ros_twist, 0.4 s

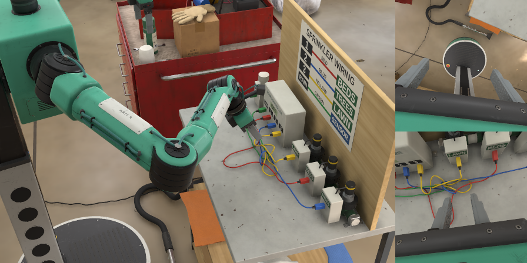R 602 -360 188, 49 -8 -87, -17 -99 0, 34. L 430 122 391, 0 0 -100, 0 -100 0, 110. Base. Camera -28 -1411 1167, 30 72 -62, 91 -41 -4

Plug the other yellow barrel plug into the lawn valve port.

finished: true
